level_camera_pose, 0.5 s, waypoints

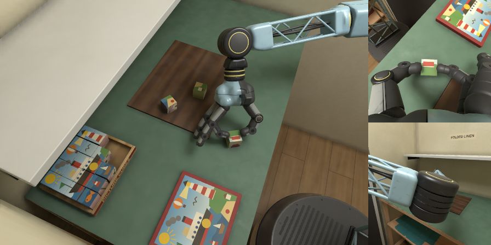R 165 695 395, 7 77 -64, -99 -3 -15, 32, tips 0 -30 158, 30 114 165, 0 26 160, -30 115 165. Camera 738, 1 84 54, 100 -1 0
R541674349507577436401497485032t500500500i500500500m500500500r500500500

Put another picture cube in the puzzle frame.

R540666349506577436401497488017t500501499i500496503m500498499r500496503
